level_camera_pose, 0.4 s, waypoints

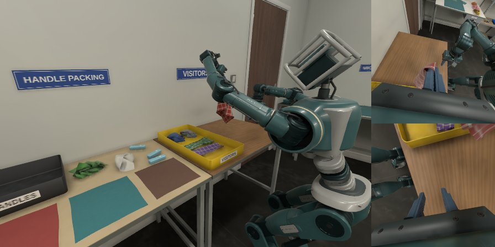R 451 326 1101, -14 99 -2, -61 -7 79, 41. L 246 64 1096, 62 65 44, 59 -1 -81, 2. Base. Camera 1287, -1 30 95, 100 2 0
R613582525486599498439493579041 L562516524562565544559499419002 B500500500

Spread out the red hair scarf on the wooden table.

L562516524562565544559499419000 B500496500
